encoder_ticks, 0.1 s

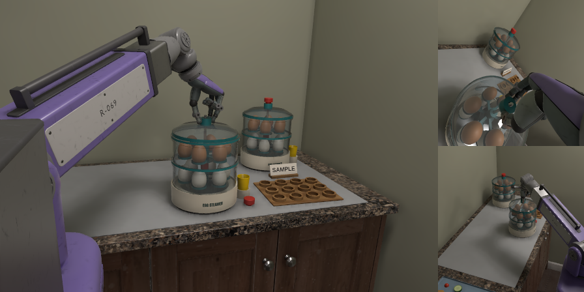R joints 37 109 67 -20 -78 32, 516 -408 257, -1 1 -100, 34 -94 -1, 25, tips 15 26 121, 24 67 123, 6 67 123, -8 29 65, -17 31 57. Torso joints 698. Base. Camera -388 -167 440, 92 -29 -27, -29 -96 3
2465,3283,67,1822,1162,2415,25,15,26,121,24,67,123,6,67,123,-8,29,65,-17,31,57,698,0,0,2048

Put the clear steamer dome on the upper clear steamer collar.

2465,3276,65,1822,1169,2418,10,17,42,117,23,59,121,6,59,120,-8,29,64,-16,31,58,698,0,0,2048
